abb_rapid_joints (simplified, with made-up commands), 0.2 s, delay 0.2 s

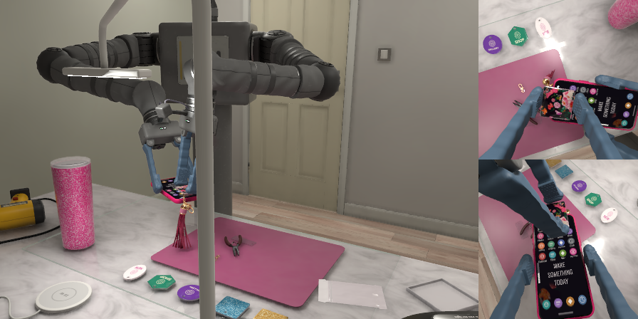R joints 83 24 -102 105 66 -59 -112, 565 65 136, 44 43 -79, 70 -71 0, 80. L joints 74 30 -74 85 -137 102 -25, 624 116 158, 14 -15 -98, -72 -69 0, 49. Camera 1478 416 446, -95 -20 -25, -21 98 0
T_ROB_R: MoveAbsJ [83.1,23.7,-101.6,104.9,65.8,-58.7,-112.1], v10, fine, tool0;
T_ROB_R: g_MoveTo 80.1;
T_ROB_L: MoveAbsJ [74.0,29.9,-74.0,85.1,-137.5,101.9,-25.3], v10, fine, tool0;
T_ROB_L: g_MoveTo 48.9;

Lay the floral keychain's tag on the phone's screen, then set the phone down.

T_ROB_R: MoveAbsJ [83.2,23.7,-101.6,105.0,65.8,-58.8,-112.1], v10, fine, tool0;
T_ROB_R: g_MoveTo 70.2;
T_ROB_L: MoveAbsJ [72.4,29.5,-74.5,88.1,-138.9,101.3,-21.8], v60, fine, tool0;
T_ROB_L: g_MoveTo 45.2;
